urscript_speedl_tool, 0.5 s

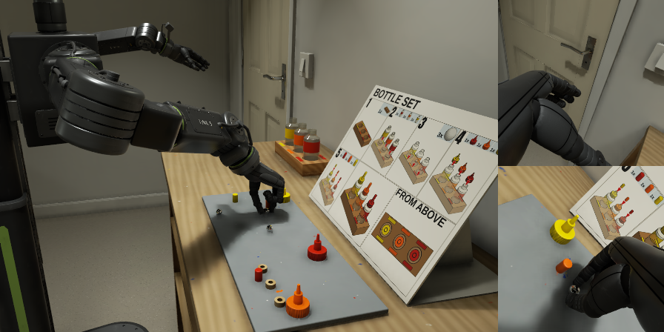R 37 382 824, 0 100 0, 94 0 33, 3, tips 12 28 104, 13 51 106, 5 36 62, -8 34 55, -18 33 50. L -169 152 1502, 74 61 -26, -33 0 -94, 81, tips 13 10 103, 18 -89 104, 3 -90 105, -11 -90 102, -24 -88 86. Base. Camera 406, 0 33 94, 100 0 0

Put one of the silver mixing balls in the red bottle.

speedl(in_tool([0.005, 0.007, -0.053, 0.00, 0.00, 0.00]), a=5) # right
rq_move(255) # right
set_thumb([0.002, 0.010, -0.002]) # right
set_index([0.002, -0.007, -0.002]) # right
set_middle([0.000, 0.000, -0.008]) # right
set_ring([0.000, 0.000, -0.006]) # right
set_little([0.002, 0.000, -0.005]) # right
speedl(in_tool([0.000, 0.000, 0.000, 0.00, 0.00, 0.00]), a=5) # left
rq_move(0) # left
set_thumb([0.000, 0.000, 0.000]) # left
set_index([0.000, 0.000, 0.000]) # left
set_middle([0.000, 0.000, 0.000]) # left
set_ring([0.000, 0.000, 0.000]) # left
set_little([0.000, 0.000, 0.000]) # left
set_base([0.000, 0.000, 0.000])
